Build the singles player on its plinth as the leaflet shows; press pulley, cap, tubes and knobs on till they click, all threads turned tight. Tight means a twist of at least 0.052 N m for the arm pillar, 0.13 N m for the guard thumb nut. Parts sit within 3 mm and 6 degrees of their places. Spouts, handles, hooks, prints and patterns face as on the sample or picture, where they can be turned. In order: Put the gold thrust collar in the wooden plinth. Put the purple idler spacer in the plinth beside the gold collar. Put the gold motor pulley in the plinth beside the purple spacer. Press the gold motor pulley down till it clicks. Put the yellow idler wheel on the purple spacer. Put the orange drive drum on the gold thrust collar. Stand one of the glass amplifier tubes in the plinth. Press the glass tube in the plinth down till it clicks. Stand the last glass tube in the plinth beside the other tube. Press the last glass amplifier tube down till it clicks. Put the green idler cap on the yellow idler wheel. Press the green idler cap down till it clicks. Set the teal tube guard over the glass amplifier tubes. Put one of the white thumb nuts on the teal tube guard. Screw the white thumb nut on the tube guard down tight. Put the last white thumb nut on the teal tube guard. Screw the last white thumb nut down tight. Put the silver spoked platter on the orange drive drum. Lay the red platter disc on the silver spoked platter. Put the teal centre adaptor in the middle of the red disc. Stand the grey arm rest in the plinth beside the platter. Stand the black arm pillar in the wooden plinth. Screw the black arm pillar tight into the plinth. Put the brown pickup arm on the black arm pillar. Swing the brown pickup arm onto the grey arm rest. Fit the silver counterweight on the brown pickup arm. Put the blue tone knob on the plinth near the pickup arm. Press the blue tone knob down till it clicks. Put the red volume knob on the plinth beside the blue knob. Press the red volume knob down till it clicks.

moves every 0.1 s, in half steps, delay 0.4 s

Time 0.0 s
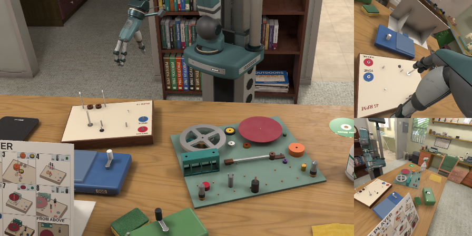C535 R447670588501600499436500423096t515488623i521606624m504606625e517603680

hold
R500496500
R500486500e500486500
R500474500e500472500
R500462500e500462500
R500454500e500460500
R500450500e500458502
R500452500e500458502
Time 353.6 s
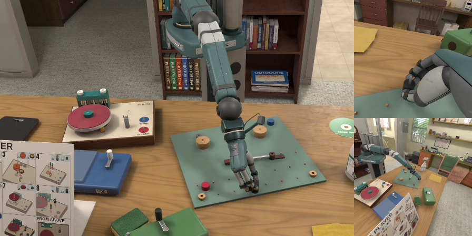C535 R543725472547586478458500409018t515531624i523564625m507564625e514644590

Rt500497500i500504500
Rt500498500
Rt500498500
Rm500501501
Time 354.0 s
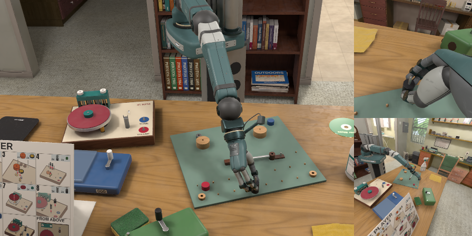C535 R543724472547586478458500409024t515528624i524567625m507567625e514644590

Rt500498501
R500492500
R500476500
R500458502
R500446502
R500448500
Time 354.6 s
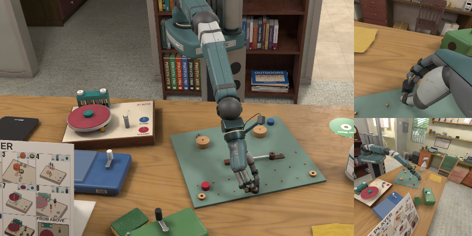C535 R543724472547586478458500409031t515524624i524570625m507570625e514644590

R500460500
R500476500
R500488500
hold
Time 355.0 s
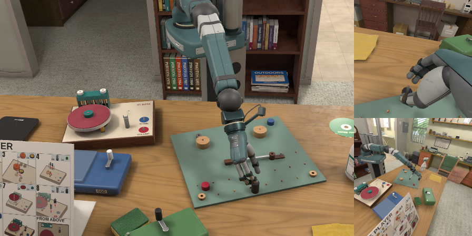C535 R543715472547586478458500409032t515524625i524570625m507570626e514637590

hold
R500522498
R500542498
R500550498
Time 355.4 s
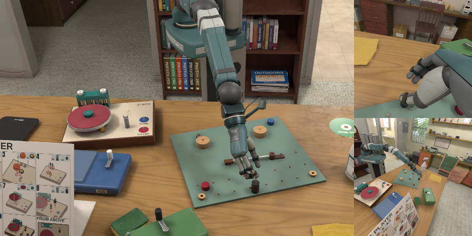C535 R543711472547586478458500409032t515524625i524570625m507570626e514633591

R500548500
R500540500
R500528500
R500516500
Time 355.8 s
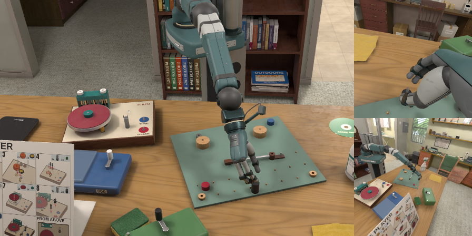C535 R543717472547586478458500409032t515524625i524570625m507570626e514637590

hold
hold
Rt500507500i500495500m500494500
hold
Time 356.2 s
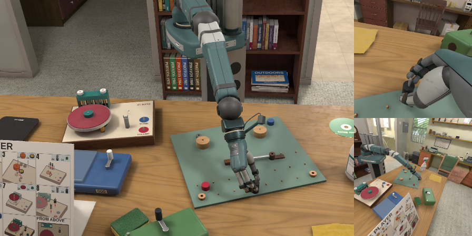C535 R543724472547586478458500409032t515524625i524570625m507570626e514644590

Rt500506500i500495500m500494500
Rt500506500i500495500m500494500
Rt500501499i500495500m500499499
Ri500497500
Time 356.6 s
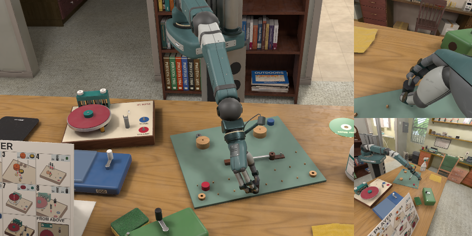C535 R543725471547586478458500409026t515527625i524568625m507567626e514645590

Rt501507498i500499499m500497498
Rt501512498i499498499m499494499
Rt501511498
Ri499496499
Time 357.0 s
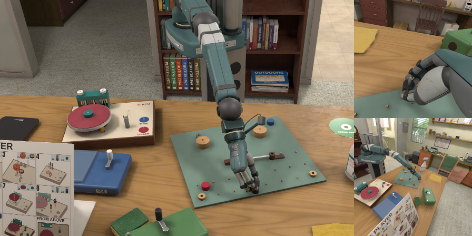C535 R543725471547586478458500409020t515529625i524563626m507564626e514645590

Rm500495498
hold
hold
R496478503
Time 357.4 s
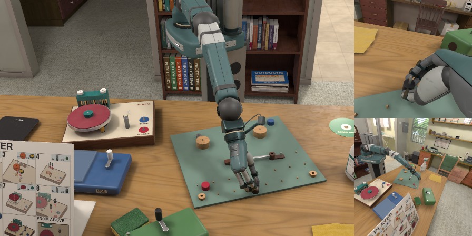C535 R543724471547586478458500409018t515531625i523564626m506563626e514645590

R491454508500502500500
R476446523500504500500t500510497i500495498m500494497
R460454543500506500500
R441468561500508500500t500511497m500494498
R429484573500508500500t501512497
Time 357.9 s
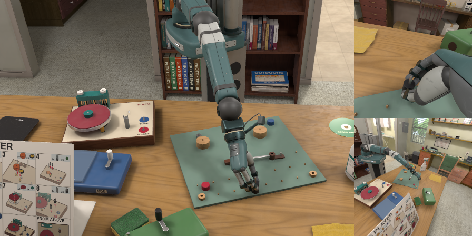C535 R543723472547586478458500409018t515531625i523564626m506563626e514643590

R424492579502510500500
R424494579502510500500
R422492579502510502500i499495499m500493497
R422492579502512502500
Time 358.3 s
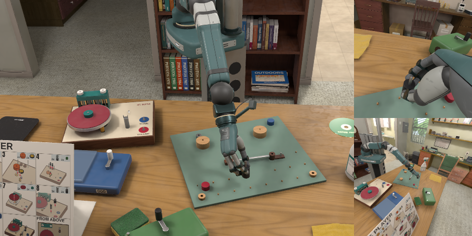C535 R532713482546585475453499412018t515530625i524563625m507563625e509618595

R422494577502512500500
R422494577500514500500
R422494577500514500500
R422494579502514500500
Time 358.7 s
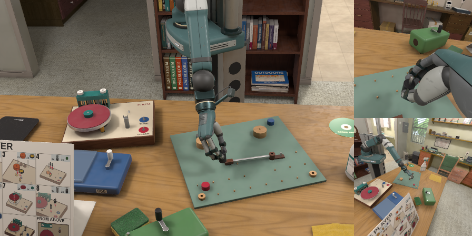C535 R518712497544585472447500415018t515531625i524563625m507563626e504607600

R422494579502516502500
R422492577502516500500
R420492577500518500500
R420494577500518500500
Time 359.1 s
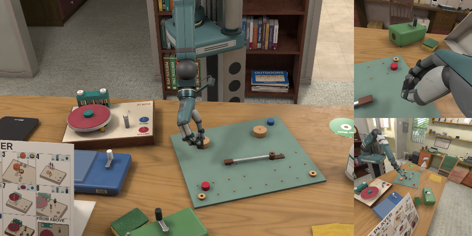C535 R501710513541585468439500421018t515531625i524563625m507563625e497596607

R420494577502518502500
R420494577502520502500
R422494579500520500500
R422494579500522500500
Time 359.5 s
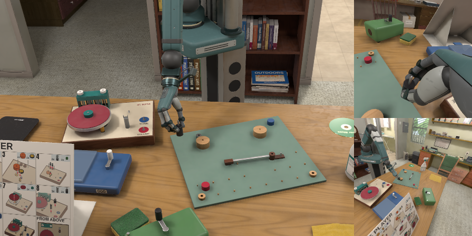C535 R484708530537585463430500429018t515531625i524563625m507563625e490588614

R420492579500522500500
R420492577502524500500
R420494579502524500500
R420496577500524502500
